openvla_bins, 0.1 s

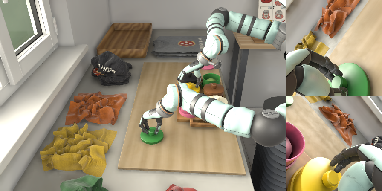R 197 -43 1172, 4 85 53, -99 -2 12, 48, tips 13 10 104, 20 71 105, 6 68 105. L 32 130 1014, 5 85 53, 94 13 -30, 18, tips 13 -25 104, 20 -54 105, 5 -55 105. Base. Camera 690, -5 -85 -53

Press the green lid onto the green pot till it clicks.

128 122 124 128 128 128 151 128 128 129 127 128 128 128 128 128 131 116 127 128 127 126 10 128 128 128 128 128 128 128 128 128 128 128 128
